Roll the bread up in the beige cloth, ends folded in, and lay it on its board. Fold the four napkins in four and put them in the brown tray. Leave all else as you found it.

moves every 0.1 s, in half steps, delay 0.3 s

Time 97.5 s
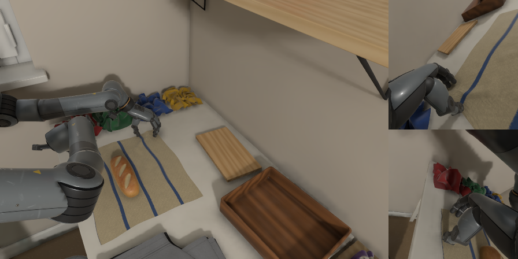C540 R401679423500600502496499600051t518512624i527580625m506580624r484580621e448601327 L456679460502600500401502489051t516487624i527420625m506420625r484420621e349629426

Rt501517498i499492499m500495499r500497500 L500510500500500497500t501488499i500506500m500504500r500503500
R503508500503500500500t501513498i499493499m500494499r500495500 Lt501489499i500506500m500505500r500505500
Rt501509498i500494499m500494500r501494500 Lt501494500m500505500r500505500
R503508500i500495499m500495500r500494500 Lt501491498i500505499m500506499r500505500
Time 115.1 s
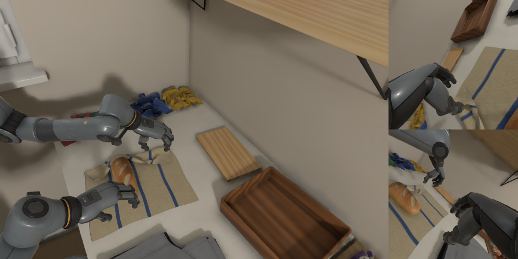C540 R455648351527593526568462563050t517513623i527580625m506580625r484580621e418601234 L472658418500597524401503488050t517486624i527420625m506420625r484420621e362633411

R484524505491506512500 L531494459490496500500e535492503
R484524505491506512500 L531496459490496500500e537490502
R484524505491506512500 L533496457490496500500e537488509
R484524505490506513500 L531496459490496500500e537486512
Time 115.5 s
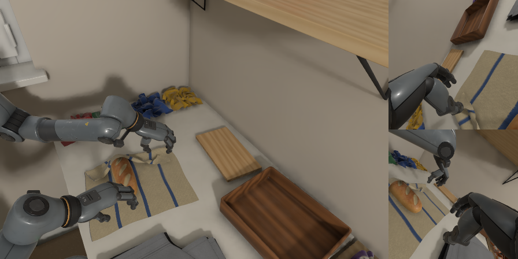C540 R453650351525594522571467563050t517513623i527580625m506580625r484580621e419603236 L475658414501598522401504487050t517486624i527420625m506420625r484420621e365632413

R484524505488506511500 L530498460489496498500e534486512
R484524505490506510500 L530502460489496498500e534486512
R484524505491506512500 L528506458492498499500e534486509
R484524505491506512500 L527508457493500500500e532488499
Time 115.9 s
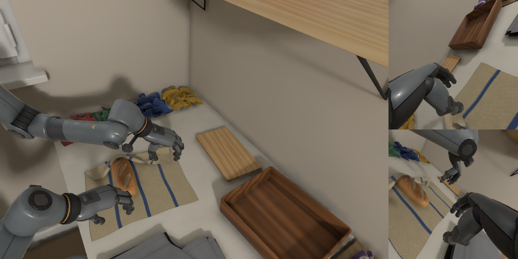C540 R449655352517598514576478561050t517513623i527580625m506580625r484580621e419608240 L482657405500599515401502484050t517486624i527420625m506420625r484420621e373630414

R485524507490506513500 L526514458493500500500e528488497
R486524505491504512500 L526516458493500498500e528486501
R490526503493504508500 L525520461493500498500e528484507
R491528502495502506500 L524524462494500499500e528484507
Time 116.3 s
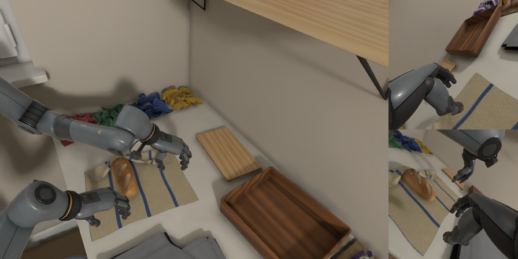C540 R445661353509599507580489559050t517513623i527580625m506580625r484580621e419613245 L489658395500600508402501482050t517486624i527420625m506420625r484420621e381627415

R494528502 L519528465494500499500e525484506
R494528502 L517530469494500499500e521486504
R496530501 L513536477e516490498
R497530500 L509542483497500500500e513492497
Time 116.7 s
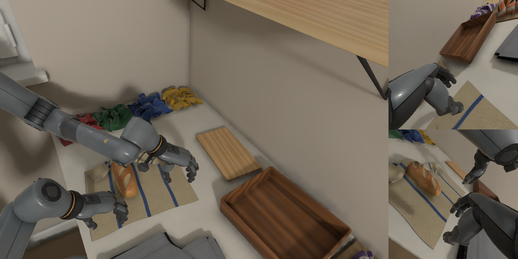C540 R443667354501600501582499557050t517513623i527580625m506580625r484580621e419616249 L495664385500600503402501482050t517486624i527420625m506420625r484420621e389622416

R498530501 L504546489e511492502
R498528501 L504546495e506496498
R498518501 L502530499
hold
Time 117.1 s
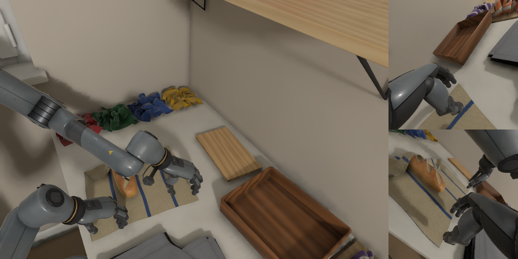C540 R442673354501600501582499557050t517513623i527580625m506580625r484580621e418617249 L497671380500600501402501482050t517486624i527420625m506420625r484420621e392621416

hold
hold
hold
R500508500 L498508504
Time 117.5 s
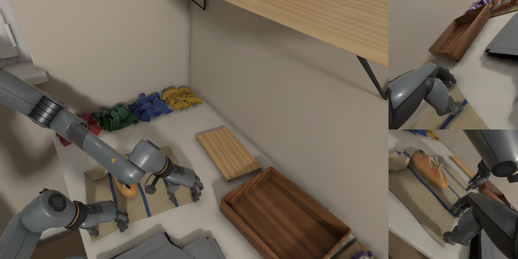C540 R442677354501600501582499557050t517513623i527580625m506580625r484580621e417618250 L498677380501600500402501482050t517486624i527420625m506420625r484420621e392620415

R501516502 L498514507
R498516501 L496514505
R499512498 L500510503
R499510498t501501500 L500510500
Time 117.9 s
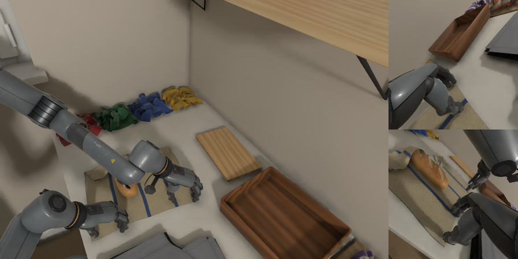C540 R442678355501600501582498557051t516512623i527580625m506580625r484580621e417618250 L497679380501600500402501482050t517486624i527420625m506420625r484420621e392620415

L500512500
R502508499500502500500t502501501
R502506499 L500510503
Lt501500500
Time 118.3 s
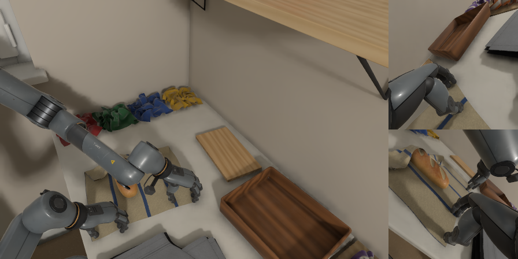C540 R441679355501600501582499557050t515513623i527580625m506580625r484580621e417618250 L497679380501600500402501482050t516486624i527420625m506420624r484420621e392620415

Rt502502500i500498500m500498500r500498500 Lt501498500i500502500m500502500r500502500
R501508502t502506500i500497500r501494500 L496508501t501494500i500503500m500501500r501506500
R504508502t502512498i500494499m500497499 L494510499t501487499i500506500m500503500
R505506504t502518497i499491499m500496499 L496510501t501483498i499509499m500504500
R507506502t502516497i499492499m500495499r500497500 L496510501t502484497i499509498m500505499r500503500
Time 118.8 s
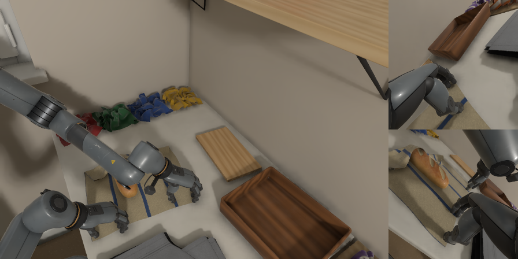C540 R442679354501600500582499557049t516514624i526579625m506579625r485579621e417619251 L497679380501600500402501482049t516486623i526421625m506421624r485421621e392620415

R507504502t501511498i499493499m500494499r500496500 L496508501t501487497i499508498m500506499r500505500
R504506502502500499500t500507499i500494499m500494499r500495500 L496508501500500500500t501491498i500506499m500506499r500505500
Rt500505500i500494500m500495500r500495500 L496508501t500492499r500504500
R503506500i500495500r500496500 Li500503500m500503500r500504500
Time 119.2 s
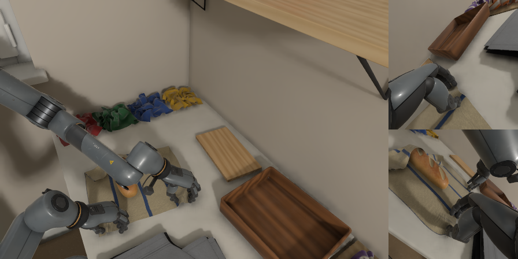C540 R443679355501600501583499556024t518531621i526570624m506573623r485573621e417619251 L496679380501600500402501482026t518471622i526431623m506427623r485428621e391621415

Rt500504500i500494500m500496501r500496500 L496508501500500500500t500495499i500503500m500503500r500504500
R503508500i500494499m500496500r500496500 L496508501i500503500m500503500r500504500
Rt500503499i500494499m500496500r500496500 L496508501t500495499i500503500m500503501r500503500
R502508499t500503499i500494499m500496499r500496500 L496510501i500503500m500503501r500503500
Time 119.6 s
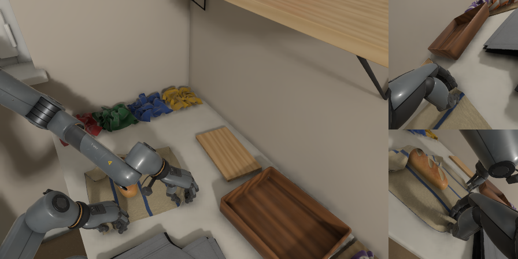C540 R443679356502600502582497557015t518536621i525566624m506569623r486568621e417619251 L496680380502600500402502482015t518465621i525436623m506431623r486433621e390621416

R500508500500500500500m500497500r500497500 L496510501502500499500t500495499
R503508500t500503500i500497500m500498500r500497500 L493510500t501496499i500503500m500503500r500503500
Rt500503500i500497500
R503508500t500504499m500498500r500498500 L494510499t500497500i500503500r500502500
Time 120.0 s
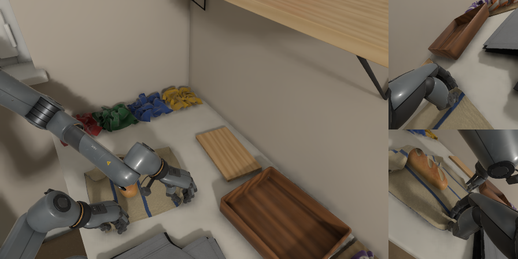C540 R444679356502600502582497557006t518539620i525561623m506563623r486563621e417619251 L495680380503600500402503482007t518461620i525439622m506435623r486437621e389622416

R503508500t500504499i500496499m500498500r500498500 L494510499m500502501r500502500
R503508500m500498500r500498500 L493510500t500497500i500502500r500502500
R502508499497500500500t500504499m500498500r500498500 L493510500t500497499i500503499m500502500r500502500
R502508499i500497500 Lt500496499i500504499m500502500r500503500
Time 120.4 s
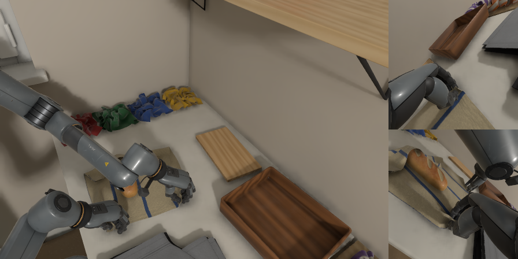C540 R444679357503600502582496557001t518542620i525558622m506561623r486560621e417619252 L494680380504600501402504482001t518458620i525442623m506438623r486440621e388622416

R502508499500500500500r500499500 L497512500500500500500m500502500
Rt500505499m500498500r500499500
Ri500496499r500498500
Rt501506498m500498500 L498510501t501495498i500504499m500501500
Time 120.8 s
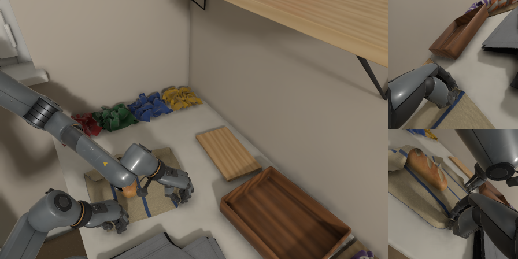C540 R444679357503600502582496557000t518542620i524557623m506560623r486558621e417619252 L494680380504600501402504482000t518457620i525442623m506440623r486442621e388623416

Rm500497500
Lr500501500
Rt500507498
Ri500495499r500499500 Li500505499m500502500
hold
Rm500497499
Rt501508497i500494498r500499500 Lt501494498
hold
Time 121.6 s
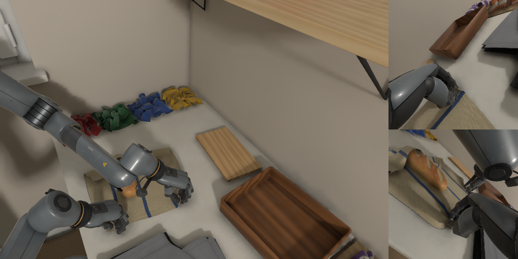C540 R445679357504600503582495557000t518542621i524557623m506558624r487555621e417619252 L493680380505600501402505482000t518457620i524443623m506442623r487444621e387623416

R500506497t501511496i499492498m500496499 Lt501491497i499507498m500502500r500501500
R500494500t502520491i499488495m500493497 L497498502t502482492i499512496m500505498
R498482504498498501500t502521490i499486494 L496482505501498504500t503481491i499513495m500506498
R496472508t503521490m500493497r500499500 L498470507t503481491r500501500
R494468509498498501500 L497464510i499514494
R493468513498496501500i499485494 L494468512498502501500t503481491m500507497r500501500
R492472516500494500500t503521490r500499500 L495470514
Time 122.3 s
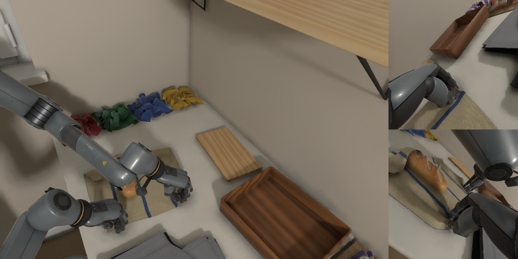C540 R444677357503600502582496557000t518543621i524557624m506558624r487554621e418619252 L493678380503600501402503482000t517456620i524443624m506442623r487445621e387623417

R492474516500494500500m500492497 L493472518498502501500r500501500
R491474517500494500500i499484494 L493472518t503480491
R489476521500496500500t503521490 L490474520500504500500
R489476521500496500500r500499500e515506519 L491474522499504498500i499515494
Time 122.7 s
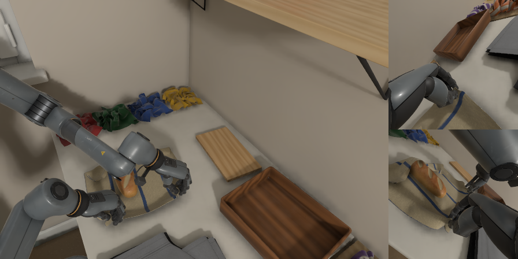C540 R443671360503600502580497560000t518543621i524557624m506557624r487553621e419620253 L492671383503600500402503482000t517456620i524443624m506443623r487446621e386622420

R490478523500494500500t503521490i499483493 L489478526497504500500
R488484524500492500500m500493497 L488484527
R486488528500492500500 L487488530498502501500
R487490525500494500500r500499500 L488488527i499516494m500508497r500501500
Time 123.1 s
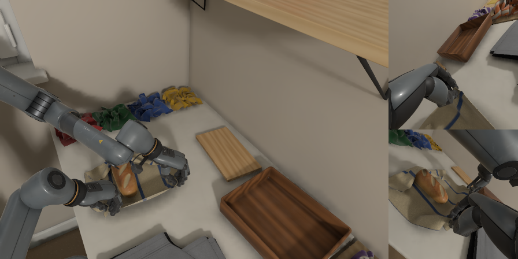C540 R441665364503600502578497563000t517544621i524557625m506555624r487553621e421621257 L490665387503600499401503485000t517456621i524442624m506442624r487447621e384621425

R492492516 L492492516500502500500
Lt503480490e498494511
Lt503479490
hold
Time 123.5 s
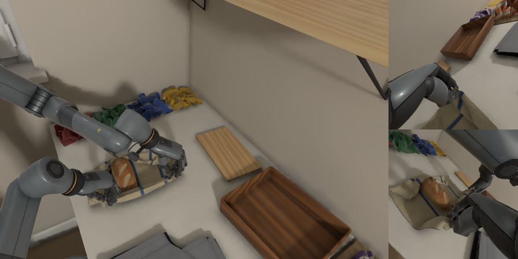C540 R438662369503600502575497567000t517544621i524558625m506555624r487552621e423623262 L488662393503600498401502486000t517456621i524442624m506442624r487447621e380621429

hold
Li499516494r500501500
Li499517493m500508496
R500502500 L500502500
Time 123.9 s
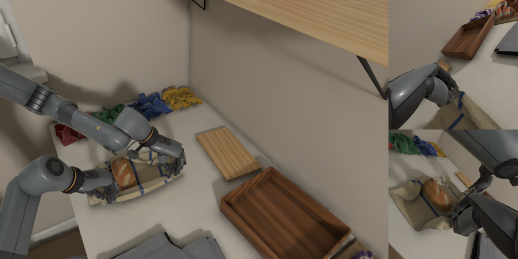C540 R438662370503600502574497567000t517544621i524558625m506555624r487551621e423623262 L488662394503600498401502487000t517456621i524443624m506443624r487447621e380620431

Re500490500 Le498494497
Re499482498 L500502500e496486495
Re496476498 Le496480495
Re493472498 Le495476494
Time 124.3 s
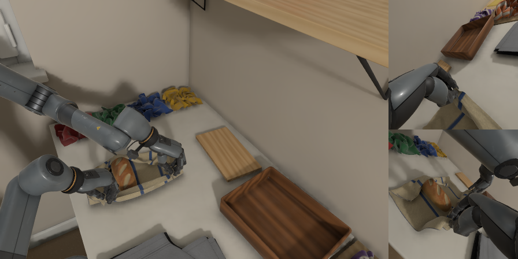C540 R438662370503600502574497567000t517544621i524558625m506555624r487551621e423622262 L487662394503600498401502487000t517456621i524443625m506443624r487448621e380619430

R500502500e494466499 Le495470494
Re494464499 Le497468492
Re493464500 Le496468491
Re493466500 Le496470491
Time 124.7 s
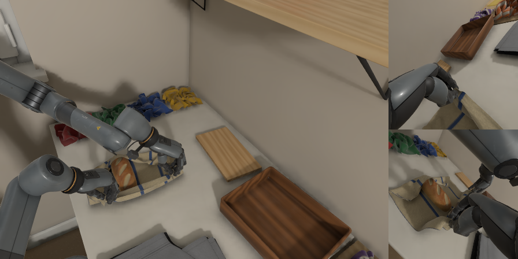C540 R438662370503600502574497567000t517544621i524558625m506555624r487551621e422618262 L488662394503600498401502487000t517456621i524443625m506443624r487448621e380616429

R499500498e493468500 Le498472491
Re496472501 Le498476491
Re496478501 L500498500e498480494
Le499486498
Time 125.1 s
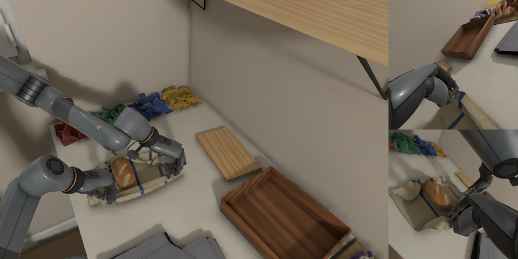C540 R438662370503600502574497567000t517544621i524558625m506555624r487551621e421610262 L487662394502600498401502487000t517456621i524443625m506443624r487448621e379609428

R500498500
R500498500
hold
hold
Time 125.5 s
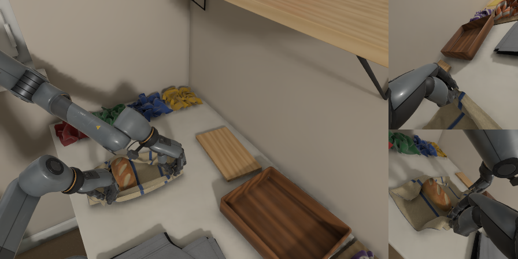C540 R438662370503600502574497567000t517544621i524558625m506555624r487551621e420606262 L487662394503600498401502487000t517456621i524443625m506443624r487448621e379604426

hold
R492494509500496500500 L497492512499500498500
R485488519500494500500 L495486524499502498500
R483486523500494500500 L495486529499502498500
R483488523500494500500 L495486529499502498500
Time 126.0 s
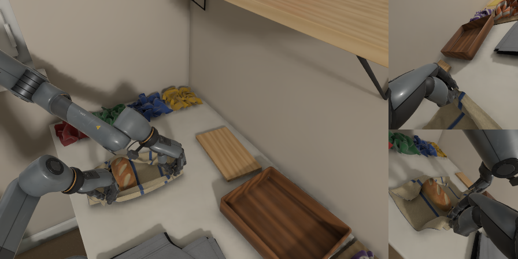C540 R438662370503600502574497567000t517544621i524558625m506555624r487551621e420606262 L487662394503600498401502487000t517456621i524443625m506443624r487448621e379604426

R483492523500494500500 L492492529497502500500
R483494523501494502500 L491496527497502500500m500509496
R483500523500492503500 L490500530497502500500
R481504525498490501500 L490502530497504500500
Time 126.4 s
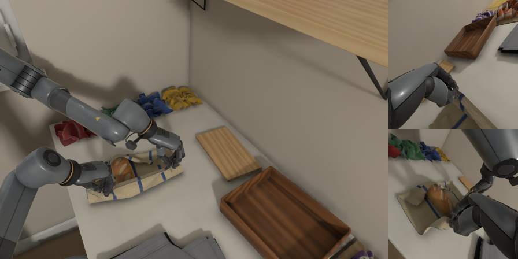C540 R434659375503600502571496571000t517545621i524558625m506556624r487551621e421607265 L486659400504600497401504489000t517456621i524443624m506443624r487448621e376603430

R482506526500490500500 L490506530497504500500
R485508527501492502500 L489508531
R485510524501492502500e509502521 L488512527496502498500
R484514522500490500500 L488514524496504498500
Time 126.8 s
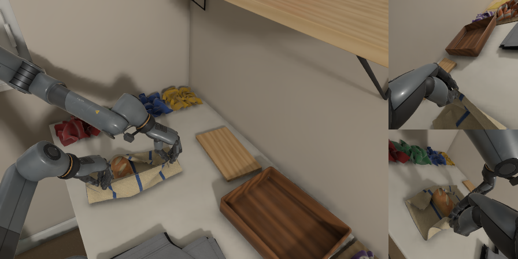C540 R431659381503600502566497575000t516545620i524558625m506557624r487551621e421608270 L483659406504600494400503491000t517456621i524444624m506443624r487448621e373602434

R487516523500490500500 L489518521496504498500
R490520520501490502500 L487520520496504498500
R492522519501488502500 L485522514496504501500
R495524516500488500500 L483524511496502501500
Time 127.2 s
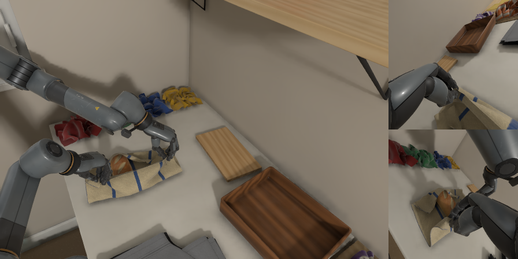C540 R428661386503600503561496579000t516545620i524558625m506557624r487551621e423609275 L481662411504600492400504493000t517456621i524444624m506443624r487448621e369600438

R498526514500490500500 L482528506
R501526512500492500500 L484528502497500500500
R503526510500492500500 L484526499497500500500
R504526509500492500500 L484526502497500500500
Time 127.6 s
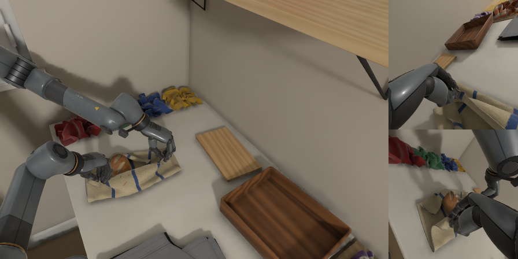C540 R427666390502600503554496584000t516545620i524558625m506556624r487551621e424609278 L477667414504599489400504495000t517456621i524443624m506443624r487448621e366600439

R504516505 L491516502497500500500
hold
R499500498
hold
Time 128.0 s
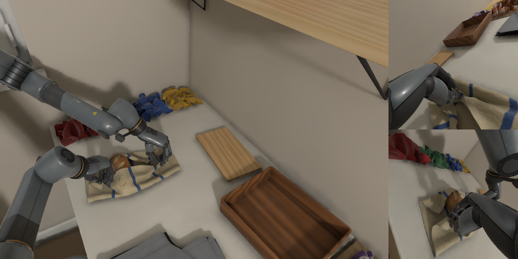C540 R428672392502600503549497587000t516545620i524558625m506556624r487551621e425610281 L474673414504599486400504495000t517456621i524443624m506443624r487448621e363601438

hold
hold
Rt504517492i499484494m500493497r500501500 Lt503481491i499514494m500507497r500499500
Rt502506497i499491496m500498498r500505500 Lt502493497i499507497m500503498r500496500
Rt501492502i500500499m500503500r499508500 Lt500506502i500499500m500498500r499492500
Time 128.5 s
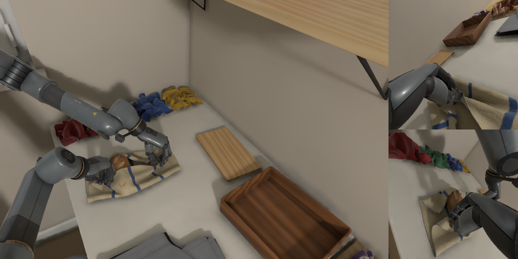C540 R427672392502600503549497587000t516545620i524558625m506556624r487551621e425610281 L474673414504599486400504495000t517456621i524443624m506443624r487448621e363601438

Rt500487503i500503500m500505500r499508500 Lt500511502i500496500m500496500r499492500
Rt501486503i500504500r499506500 Lt500512502i500495500
Rt500492502 Lr500497500
Rt500498500 Lt500503500i500499500
hold
